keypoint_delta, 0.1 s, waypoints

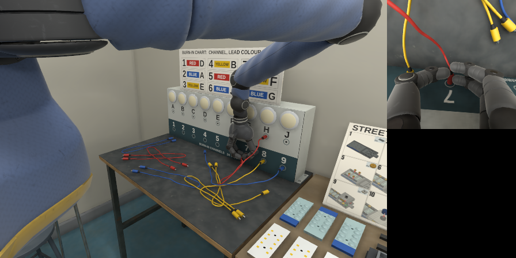R 217 464 933, 11 99 10, -73 1 69, 1, tips 0 -14 159, 15 6 158, -15 12 160. Base. Camera 511, 0 33 94, 100 1 0

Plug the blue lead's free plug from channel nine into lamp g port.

R503500502496501505502500499t500509495i500497498m500491496
